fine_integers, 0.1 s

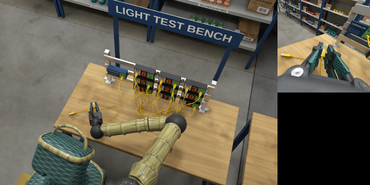R 701 85 961, 90 30 -31, 32 -95 0, 15. Base. Camera -191 -264 2591, 54 4 -84, 11 -99 3
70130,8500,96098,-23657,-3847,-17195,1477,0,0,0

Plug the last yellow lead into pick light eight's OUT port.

70938,3923,99778,-24161,-2851,-17561,591,8,0,1
